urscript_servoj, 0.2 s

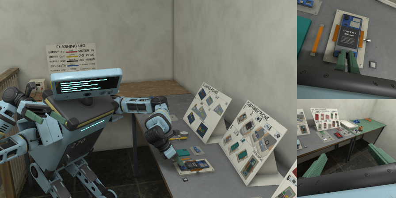R joints 54 86 52 138 -91 88 22, 377 -378 1171, 95 7 -30, 17 -92 35, 110. L joints 133 13 -100 82 -116 99 114, 646 119 838, 43 45 -79, 72 -69 -1, 7. Torso joints 264. Base. Camera 1224 -974 1540, -55 79 -29, 83 56 -3
servoj([0.9457, 1.4957, 0.9022, 2.4099, -1.5871, 1.5279, 0.3799]) # right
rq_move(0) # right
servoj([2.3233, 0.2266, -1.7501, 1.4382, -2.0308, 1.7260, 1.9845]) # left
rq_move(238) # left
set_torso([0.264])
set_base([0.000, 0.000, 0.0000])

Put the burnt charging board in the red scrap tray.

servoj([0.9458, 1.4970, 0.9021, 2.4103, -1.5868, 1.5275, 0.3809]) # right
servoj([2.3507, 0.2515, -1.7326, 1.4683, -2.0136, 1.7498, 1.9744]) # left
rq_move(255) # left
